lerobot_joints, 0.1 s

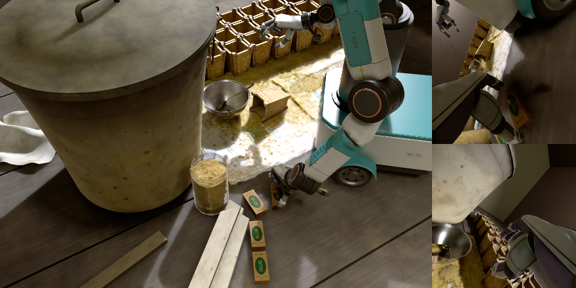R joints 25 58 -88 105 -82 -75 131, 337 -230 253, 57 5 -82, 82 6 57, 56, tips 15 12 122, 23 83 123, 7 83 123, -9 32 78, -18 32 70. L joints -4 31 -16 64 123 -34 -168, 226 295 49, 36 7 -93, -16 99 1, 93, tips 15 10 122, 24 -104 119, 6 -105 123, -8 -31 78, -18 -32 70. Torso joints 6. Camera 183 1193 1204, 18 -67 -72, -98 -22 -4
{"right_j1.pos": 24.6, "right_j2.pos": 58.3, "right_j3.pos": -88.1, "right_j4.pos": 105.3, "right_j5.pos": -81.8, "right_j6.pos": -74.9, "right_j7.pos": 131.2, "right_grip.pos": 60, "right_thumb_x.pos": 14.8, "right_thumb_y.pos": 11.9, "right_thumb_z.pos": 122.0, "right_index_x.pos": 23.4, "right_index_y.pos": 83.2, "right_index_z.pos": 123.3, "right_middle_x.pos": 6.8, "right_middle_y.pos": 82.7, "right_middle_z.pos": 122.6, "right_ring_x.pos": -8.6, "right_ring_y.pos": 31.5, "right_ring_z.pos": 78.4, "right_little_x.pos": -18.3, "right_little_y.pos": 32.1, "right_little_z.pos": 70.4, "left_j1.pos": -3.6, "left_j2.pos": 31.2, "left_j3.pos": -15.9, "left_j4.pos": 64.2, "left_j5.pos": 122.9, "left_j6.pos": -33.7, "left_j7.pos": -167.7, "left_grip.pos": 100, "left_thumb_x.pos": 15.2, "left_thumb_y.pos": 10.2, "left_thumb_z.pos": 121.9, "left_index_x.pos": 23.6, "left_index_y.pos": -103.7, "left_index_z.pos": 119.0, "left_middle_x.pos": 6.1, "left_middle_y.pos": -104.7, "left_middle_z.pos": 123.0, "left_ring_x.pos": -8.2, "left_ring_y.pos": -30.7, "left_ring_z.pos": 77.8, "left_little_x.pos": -18.5, "left_little_y.pos": -31.9, "left_little_z.pos": 70.0, "t1.pos": 5.8}

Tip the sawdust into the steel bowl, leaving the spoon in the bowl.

{"right_j1.pos": 24.6, "right_j2.pos": 58.3, "right_j3.pos": -88.1, "right_j4.pos": 105.3, "right_j5.pos": -81.8, "right_j6.pos": -74.9, "right_j7.pos": 131.3, "right_grip.pos": 61, "right_thumb_x.pos": 15.1, "right_thumb_y.pos": 11.1, "right_thumb_z.pos": 121.7, "right_index_x.pos": 23.3, "right_index_y.pos": 83.2, "right_index_z.pos": 123.3, "right_middle_x.pos": 6.8, "right_middle_y.pos": 82.8, "right_middle_z.pos": 122.6, "right_ring_x.pos": -8.5, "right_ring_y.pos": 31.3, "right_ring_z.pos": 77.6, "right_little_x.pos": -18.1, "right_little_y.pos": 32.3, "right_little_z.pos": 70.6, "left_j1.pos": -1.1, "left_j2.pos": 28.9, "left_j3.pos": -15.1, "left_j4.pos": 58.8, "left_j5.pos": 122.8, "left_j6.pos": -35.8, "left_j7.pos": -170.5, "left_grip.pos": 100, "left_thumb_x.pos": 15.3, "left_thumb_y.pos": 9.6, "left_thumb_z.pos": 121.8, "left_index_x.pos": 23.6, "left_index_y.pos": -103.5, "left_index_z.pos": 119.3, "left_middle_x.pos": 6.3, "left_middle_y.pos": -104.6, "left_middle_z.pos": 123.0, "left_ring_x.pos": -8.2, "left_ring_y.pos": -30.6, "left_ring_z.pos": 77.3, "left_little_x.pos": -18.2, "left_little_y.pos": -32.0, "left_little_z.pos": 70.2, "t1.pos": 5.8}
